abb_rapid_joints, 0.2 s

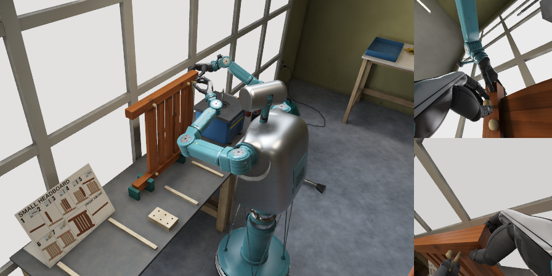R joints 90 49 -49 75 112 -56 43, 643 -216 542, 0 94 -34, 100 0 0, 38, tips 16 18 124, 22 71 126, 4 71 125. L joints 87 -1 -74 96 -23 -56 15, 583 -164 538, 100 -2 2, 2 87 -50, 9, tips 15 -34 124, 23 -58 126, 4 -56 124. Torso joints 242. Base. Camera -380 1364 1474, 40 -70 -59, -85 -53 6
T_ROB_R: MoveAbsJ [90.5,49.5,-48.6,75.1,111.9,-55.8,43.4], vmax, fine, tool0;
T_ROB_R: g_MoveTo 38.4;
T_ROB_R: Set_thumb [15.8,17.7,124.4];
T_ROB_R: Set_index [22.3,71.0,125.6];
T_ROB_R: Set_middle [3.8,71.4,125.1];
T_ROB_L: MoveAbsJ [87.1,-1.3,-73.7,96.1,-22.9,-56.1,14.7], vmax, fine, tool0;
T_ROB_L: g_MoveTo 8.7;
T_ROB_L: Set_thumb [14.6,-33.6,123.9];
T_ROB_L: Set_index [22.8,-58.1,125.6];
T_ROB_L: Set_middle [3.9,-56.4,123.6];
Set_torso [242.3];
Set_base [0.0,0.0,0.0];

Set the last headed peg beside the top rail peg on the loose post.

T_ROB_R: MoveAbsJ [90.4,49.5,-48.6,75.1,112.0,-55.9,43.4], vmax, fine, tool0;
T_ROB_R: g_MoveTo 23.6;
T_ROB_R: Set_thumb [18.6,55.9,111.4];
T_ROB_R: Set_index [20.5,46.5,117.6];
T_ROB_R: Set_middle [4.1,55.3,119.1];
T_ROB_L: MoveAbsJ [87.2,-1.4,-73.4,94.2,-23.1,-54.4,15.2], vmax, fine, tool0;
T_ROB_L: g_MoveTo 0.0;
T_ROB_L: Set_thumb [17.6,-53.6,115.9];
T_ROB_L: Set_index [19.8,-40.1,117.6];
T_ROB_L: Set_middle [4.8,-53.9,122.1];
Set_base [0.1,0.0,0.0];
